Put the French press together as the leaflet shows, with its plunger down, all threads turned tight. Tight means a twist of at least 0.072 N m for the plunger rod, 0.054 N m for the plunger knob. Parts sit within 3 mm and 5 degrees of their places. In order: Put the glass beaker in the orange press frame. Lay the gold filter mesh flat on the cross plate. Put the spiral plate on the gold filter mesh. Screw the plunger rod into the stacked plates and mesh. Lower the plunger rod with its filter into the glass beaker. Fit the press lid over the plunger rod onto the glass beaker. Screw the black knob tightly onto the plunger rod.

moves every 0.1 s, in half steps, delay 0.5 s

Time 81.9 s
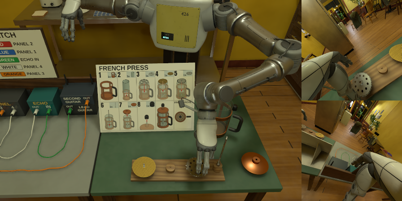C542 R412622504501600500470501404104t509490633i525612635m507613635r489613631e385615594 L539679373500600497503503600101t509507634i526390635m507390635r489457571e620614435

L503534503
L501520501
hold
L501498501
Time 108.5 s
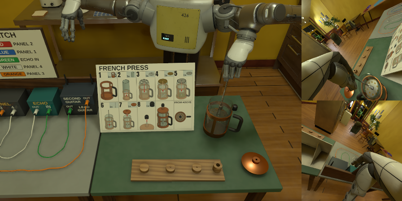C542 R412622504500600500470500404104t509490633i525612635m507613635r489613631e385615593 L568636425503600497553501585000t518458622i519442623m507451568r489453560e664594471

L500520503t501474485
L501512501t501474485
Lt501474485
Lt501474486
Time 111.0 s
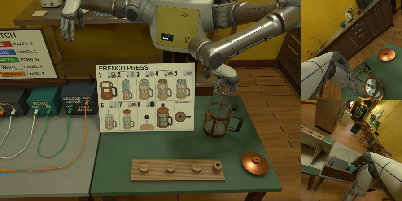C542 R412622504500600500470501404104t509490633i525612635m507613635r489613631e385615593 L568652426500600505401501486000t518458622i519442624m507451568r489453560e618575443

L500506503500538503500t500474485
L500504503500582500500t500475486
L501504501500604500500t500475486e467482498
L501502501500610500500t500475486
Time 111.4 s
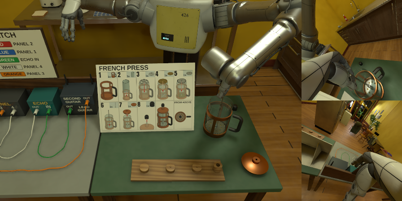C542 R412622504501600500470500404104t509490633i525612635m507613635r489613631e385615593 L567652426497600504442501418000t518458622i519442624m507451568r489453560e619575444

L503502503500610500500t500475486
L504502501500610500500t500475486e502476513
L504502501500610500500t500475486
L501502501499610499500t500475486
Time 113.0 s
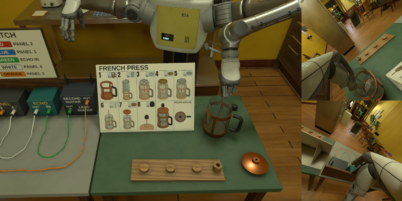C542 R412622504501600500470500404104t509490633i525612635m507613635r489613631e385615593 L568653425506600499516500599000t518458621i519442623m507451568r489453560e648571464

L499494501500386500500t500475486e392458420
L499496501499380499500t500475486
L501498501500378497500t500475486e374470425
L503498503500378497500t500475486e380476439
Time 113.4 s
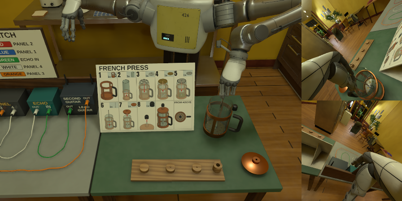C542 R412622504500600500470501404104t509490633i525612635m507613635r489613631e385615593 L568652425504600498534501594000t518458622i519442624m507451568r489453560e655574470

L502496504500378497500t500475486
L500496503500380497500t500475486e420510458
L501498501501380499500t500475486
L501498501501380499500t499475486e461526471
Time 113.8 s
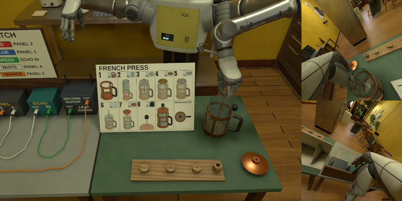C542 R412622504500600500470501404104t509490633i525612635m507613635r489613631e385615593 L568652425504600502453500588000t518458622i519442624m507451568r489453560e633567455

L501498501501380501500t499474486
L503500503501378501500t499474486e498528485
L503498503501378501500t499475485
L501498501501386501500t499475485
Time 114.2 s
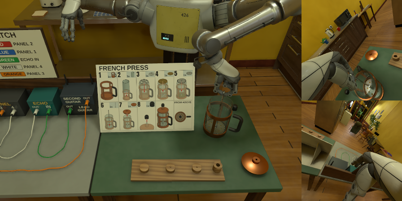C542 R412622504501600500470500404104t509490633i525612635m507613635r489613631e385616593 L568652426502600504402501520000t518458622i519442624m507451568r489453560e617567447

L501504501501424501500t499475485
L501510501501472501500t499474486
L501506501500532500500t499474486
L500502503500580500500t499475486e466486494
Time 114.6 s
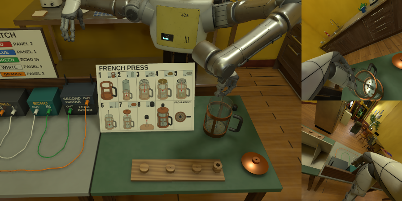C542 R412622504501600500470500404104t509490633i525612635m507613635r489613631e385615593 L568652426498600504416501446000t518458622i519442624m507451568r489453560e616571444

L500502503500604500500t499475485
L501502501500610500500t499475486e476476503
L504502501500610500500t499475486
L504502501500610500500t499475486
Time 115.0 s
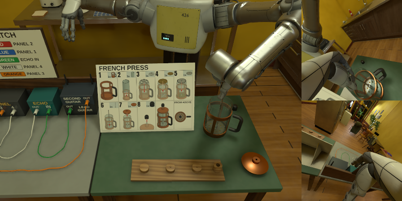C542 R412622504500600500470500404104t509490633i525612635m507613635r489613631e385616593 L568653426497600504439501421000t518458622i519442624m507451568r489453560e619575444

L504502501500610500500t499475486e515476519
L504502501499610499500t499475486
L504502501499608499500t499474486
L503502500500610500500t499474486
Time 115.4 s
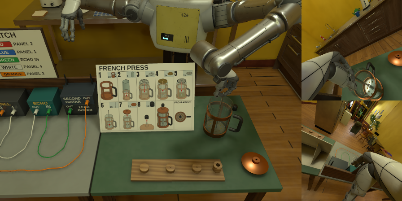C542 R412622504501600500470501404104t509490633i525612635m507613635r489613631e385615593 L568653426500600505401501485000t518458621i519442623m507451568r489453560e615570444

L503502500500610500500t499474486
L504502501500608500500t499475486
L504502501500608500500t499475486
L503502500500610500500t499475486
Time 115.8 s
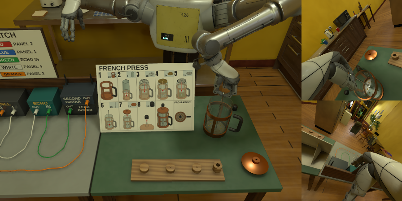C542 R412622504501600500470501404104t509490633i525612635m507613635r489613631e385615593 L568653426504600503419501559000t518458621i519442623m507451568r489453560e622566449

L504502501499610501500t499474486
L503502503500604503500t499474486
L504502501500570503500t499475486e551524548
Lt499475486
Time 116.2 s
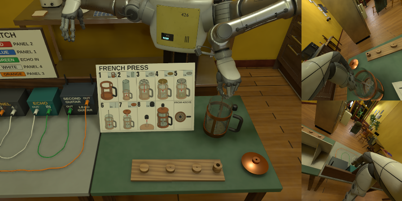C542 R412622504501600500470500404104t509490633i525612635m507613635r489613631e385615593 L568653425505600501475501597000t518458621i519442623m507451568r489453560e636567456

L500500500499506501500t499475486
Lt499475486
Lt499474486
L504500501t499474486
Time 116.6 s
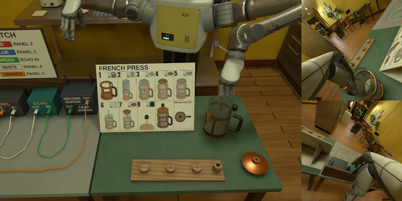C542 R412622504501600500470500404104t509490633i525612635m507613635r489613631e385615593 L568653425505600497550500586000t518458621i519442623m507451568r489453560e658576472

L504496501500492503500t499475486
L504492501500478500500t499475486
L503492503500444500500t499475486
L500494503500408500500t499474486
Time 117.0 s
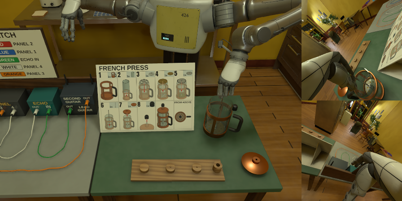C542 R412622504501600500470501404104t509490633i525612635m507613635r489613631e385615593 L568653425504600496553501585000t518458621i519442623m507451568r489453560e659576473

L499494501500388500500t499474486e395456420
L499494501499382499500t499475485i505522485
L500496503500380497500t499475485e372470424
L500498503500378497500t499475485
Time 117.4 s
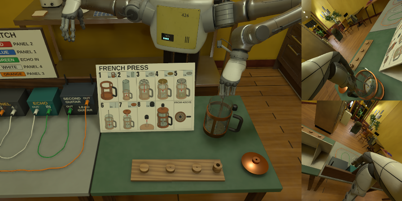C542 R412622504500600500470500404104t509490633i525612635m507613635r489613631e385615593 L569652425504600498535501594000t518458621i519442623m507451568r489453560e656574471

L500498503500378497500t499474486
L502498504500378497500t498475486e418512454
L502498504501380499500t498475486e432504469
L503498503501380499500t498475485e449502479
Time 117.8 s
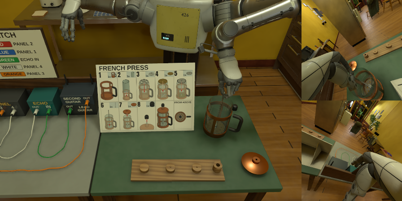C542 R412622504500600500470501404104t509490633i525612635m507613635r489613631e385615593 L568652425503600502455500589000t518458621i519442623m507451568r489453560e634567456

L501498501503380500500t498475485
L501498501501378501500t498475485e494524486
L501498501501378501500t498475486
L501498501501382501500t498475486
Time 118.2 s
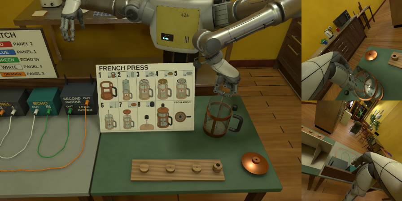C542 R412622504500600500470500404104t509490633i525612635m507613635r489613631e385615593 L568652426501600504403501522000t518458622i519442623m507451568r489453560e618568447

L501504501501418501500t498474486
L503508500t498474486
L501506501500528500500t498475485e481496494
L500504503500576500500t498475486
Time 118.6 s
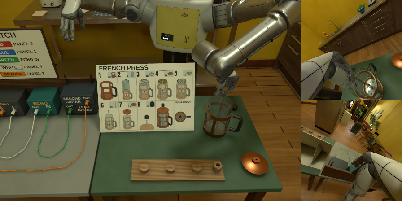C542 R412622504501600500470500404104t509490633i525612635m507613635r489613631e385615593 L567652426498600504420501440000t518458621i519442623m507451568r489453560e616571444

L500504503500602500500t498475486
L501504501500608500500t498474486e473478503
L504502501500610500500t498474486
L504502501500610500500t498475486
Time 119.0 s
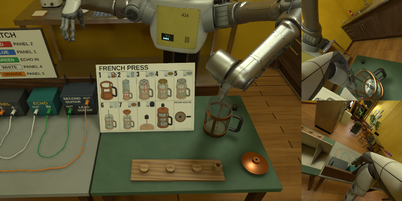C542 R412622504500600500470500404104t509490633i525612635m507613635r489613631e385615593 L568653426497600503440501420000t518458621i519442623m507451568r489453560e619574444

L504502501499610499500t498474486e514478518
L504502501499610499500t498474486
L503502500500610500500t498474486
L503502500500608500500t498474486
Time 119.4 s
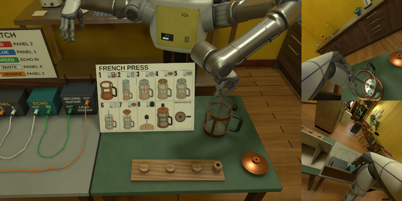C542 R412622504501600500470501404104t509490633i525612635m507613635r489613631e385615593 L568653426499600505404501473000t518458621i520442623m507451568r489453560e615570444

L504502501500610500500t498474486
L504502501500610500500t498474486
L503502500500608500500t498474486
L501502501499608501500t498474486e605530569
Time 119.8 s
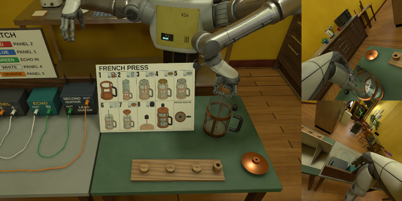C542 R412622504501600500470501404104t509490633i525612635m507613635r489613631e385615593 L568653426503600504418501558000t518458621i520442623m507451568r489453560e621565450

L503502503499608501500t498474486
L503504503500606503500t498474486
L506498500500568503500t498474486
L504492498497516503500t498474486
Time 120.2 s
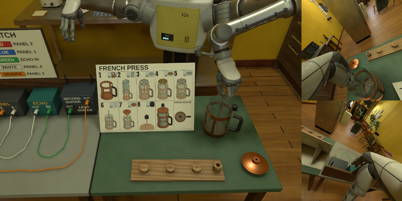C542 R412622504501600500470500404104t509490633i525612635m507613635r489613631e385615593 L568653425506600501483500599000t518458621i520442623m507451568r489453560e640568460

L501490501499460501500t498474486
L499492504501416501500t498474486e433460449
L497494503500390500500t498474486e398450425
L499494501499382499500t498474486
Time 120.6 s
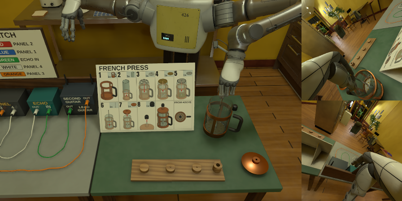C542 R412622504501600500470500404104t509490633i525612635m507613635r489613631e385615593 L568653425505600497546500589000t518458621i520442623m507451568r489453560e655573471

L500496500499380499500t498474486e374468425
L501498501500378497500t498474486e374472437
L502498504500378497500t498474486
L502496504500378497500t498474486e411502456
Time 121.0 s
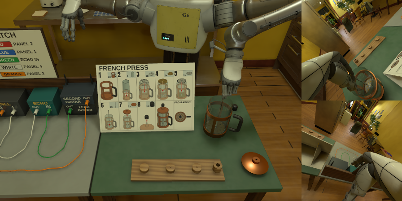C542 R412622504500600500470500404104t509490633i525612635m507613635r489613631e385615593 L568652425504600500501500600000t518458621i520443623m507451568r489453560e647569464

L503496503501378499500t498474486
L501498501501378499500t498474486
L501500501501380499500t498474486e474528475
L501500501501380501500t498474486
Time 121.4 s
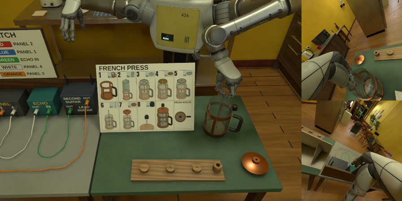C542 R412622504500600500470501404104t509490633i525612635m507613635r489613631e385615593 L568652426503600503424500565000t518458621i520443623m507451568r489453560e624564452

L501498501501378501500t498474486e512528489
L503496503501378501500t498474486
L503500503501410501500t498474486
L503508500501456501500t498474486
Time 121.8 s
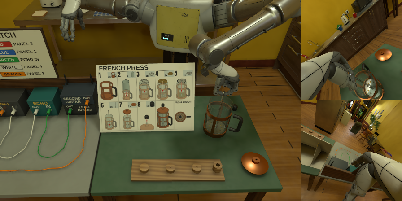C542 R412622504501600500470500404104t509490633i525612635m507613635r489613631e385615593 L568652426501600504400501494000t518458621i520443623m507451568r489453560e615567446

L501508501500516500500t498474486
L500504503500568500500t498474486e467486495
L500502503500598500500t498474486
L501502501500608500500t498474486
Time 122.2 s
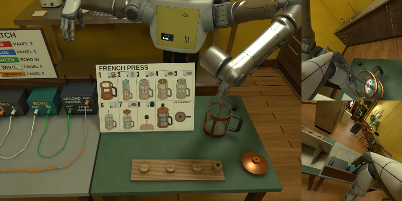C542 R412622504501600500470500404104t509490633i525612635m507613635r489613631e385615593 L567652426497600503439501421000t518458621i520443623m507451568r489453560e618572444

L503502500500610500500t498474486e483478507
L506502500500610500500t497474486
L504502501499610499500t497474486i504522486
L504502501499608499500t497474486e524478521
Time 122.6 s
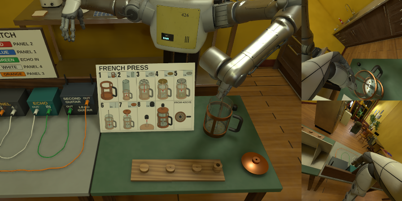C542 R412622504501600500470500404104t509490633i525612635m507613635r489613631e385615593 L568653426498600504424501436000t518458621i520443623m507451568r489453560e617573444

L504502501500608500500t497474486
L503502500500610500500t498474486
L503502500500610500500t498474486
L504502501500608500500t498474486
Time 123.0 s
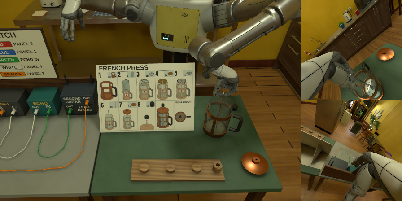C542 R412622504501600500470501404104t509490633i525612635m507613635r489613631e385615593 L568653426501600505402501519000t518458621i520443623m507451568r489453560e616567447

L504502501499608501500t498474486
L503502500499608501500t498474486
L503502500499608501500t498474486
L504502501501606501500t498474486e591538572
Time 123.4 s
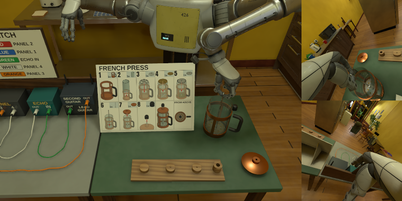C542 R412622504501600500470500404104t509490633i525612635m507613635r489613631e385615593 L568653426505600502444501583000t518458621i520443623m507451568r489453560e628565453

L504502501500582503500t498474486
L503502500499542504500t498474486
Lt498474486
Lt498474486
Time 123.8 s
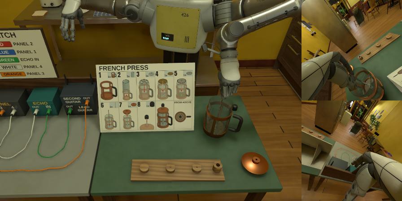C542 R412622504501600500470500404104t509490633i525612635m507613635r489613631e385615593 L568653425506600499509501600000t518458621i520443623m507451568r489453560e645569463

Lt498474486
L503498500500494500500t498474486
L504494501500484500500t498474486
L503492503500458500500t498474486
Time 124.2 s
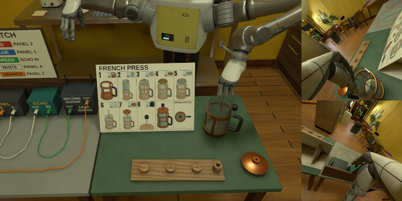C542 R412622504501600500470500404104t509490633i525612635m507613635r489613631e385615593 L568653425504600496553501585000t518458621i520443623m507451568r489453560e658575474

L502492504501422501500t498474486
L499494501500394500500t498474486e402454427
L499496501500384497500t498474486
L499496501500380497500t498475486e372464421
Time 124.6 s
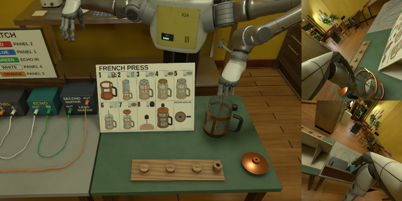C542 R412622504501600500470500404104t509490633i525612635m507613635r489613631e385615593 L568653425504600496551501586000t518458621i520443623m507451568r489453560e658575474

L500498503500378497500t498475486
L501496501500378497500t498475486
L502498504501378499500t498475486e414506453
L502498504501380499500t498475486
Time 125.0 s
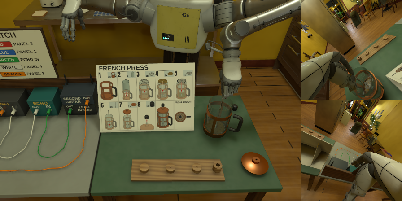C542 R412622504500600500470500404104t509490633i525612635m507613635r489613631e385615593 L569652425504600500494501600000t518458621i520442624m507451568r489453560e648570465

L502498504501380499500t498475486
L501498501500380500500t498475486e472528475
L501498501501378501500t498475486
L501498501501378501500t498475486e508528488
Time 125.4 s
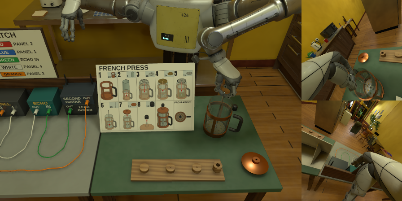C542 R412622504500600500470500404104t509490633i525612635m507613635r489613631e385615593 L568652426503600503420500560000t518458621i520442624m507451568r489453560e625566451

L503500500501378501500t498475486
L503500500501402501500t498475486
L503506500501446501500t498475486
L501508501501502501500t498475486
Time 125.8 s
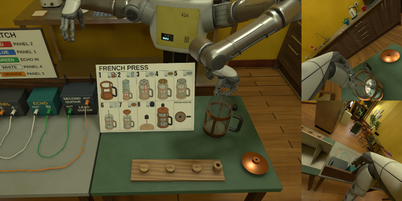C542 R412622504501600500470500404104t509490633i525612635m507613635r489613631e385615593 L568652426500600504403501477000t518458621i520442624m507451568r489453560e616569445

L500506503499558501500t498474486e471492493
L500504503499596501500t498474486
L503504503500608500500t498475486e467478501
L504504501500610500500t498475486
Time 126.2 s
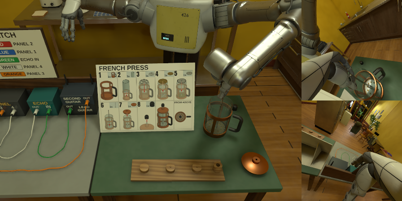C542 R412622504500600500470500404104t509490633i525612635m507613635r489613631e385616593 L568653426497600503447501415000t518458621i520442623m507451568r489453560e620575444

L504504501499610499500t498474486
L504504501499610499500t498474486e506476514
L504504501500610500500t498474486
L503504500500610500500t498474486
